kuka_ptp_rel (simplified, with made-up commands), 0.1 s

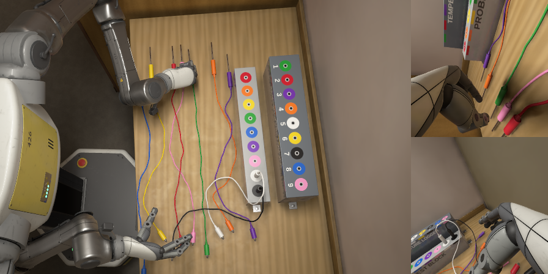R joints -29 9 -36 139 -28 -46 90, 407 -112 213, 54 67 -50, 78 -63 0, 104, tips 9 -10 133, 25 112 135, 7 113 135, -11 113 131. L joints 17 60 -75 121 -14 -100 71, 417 412 73, -6 68 -73, -99 -11 -2, 13, tips 15 -30 134, 16 -72 135, 7 -47 80, -11 -44 71. Torso joints 856. Base. Camera 512 -169 1460, -1 24 -97, 100 2 -1

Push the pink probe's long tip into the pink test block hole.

L: PTP_REL {A1 -0.17, A2 -0.32, A3 -0.30, A4 -0.95, A5 -0.30, A6 0.26, A7 -0.15}
L: GRIP(12.5)
